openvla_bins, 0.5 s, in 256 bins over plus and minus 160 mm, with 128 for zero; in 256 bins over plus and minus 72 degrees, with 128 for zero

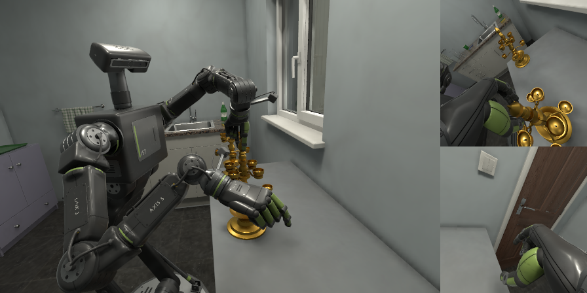R 121 177 507, 53 79 30, 72 -23 -65, 41, tips 15 8 124, 15 85 125, 6 43 74, -10 40 66, -22 39 60. L 80 -3 783, 8 96 28, 15 27 -95, 34, tips 15 -22 124, 24 -71 125, 7 -71 126, -10 -40 66, -22 -39 59. Base. Camera 572, -8 -96 -28

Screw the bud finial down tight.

128 128 128 128 128 128 109 128 128 128 128 128 128 128 128 128 128 128 128 128 128 128 127 129 128 129 147 134 28 128 119 126 128 134 128 127 135 126 128 128 128 128 128 128 128 128 128
